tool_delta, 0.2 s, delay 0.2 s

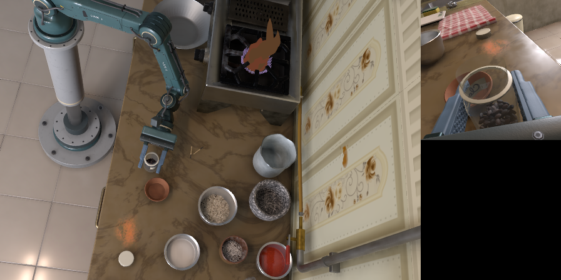R 60 1368 469, -24 26 -94, -97 2 25, 47. Camera 1429, 17 91 38, 98 -18 0

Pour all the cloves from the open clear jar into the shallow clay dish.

R523466501483469527498
